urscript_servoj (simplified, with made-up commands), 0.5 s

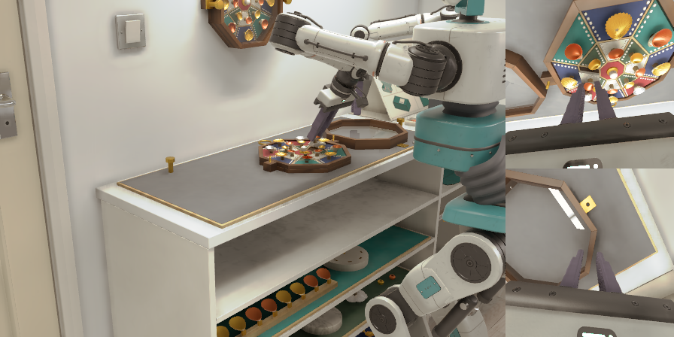R joints 103 35 -112 71 105 -79 -16, 569 -263 74, 0 0 -100, 75 -66 0, 27. L joints 105 24 -113 119 63 -73 -77, 475 74 70, 50 1 -87, -2 100 0, 21. Torso joints 257. Base. Camera -614 1419 550, 67 -67 -32, -71 -71 -1
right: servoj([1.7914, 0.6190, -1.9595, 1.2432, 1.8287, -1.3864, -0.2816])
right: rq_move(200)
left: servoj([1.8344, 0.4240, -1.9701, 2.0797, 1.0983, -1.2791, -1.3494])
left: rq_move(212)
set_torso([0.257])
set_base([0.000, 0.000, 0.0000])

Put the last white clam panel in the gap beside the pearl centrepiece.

left: servoj([1.7977, 0.4178, -1.9948, 2.0657, 1.0502, -1.2633, -1.3338])
left: rq_move(224)
set_base([0.000, 0.000, -0.0002])
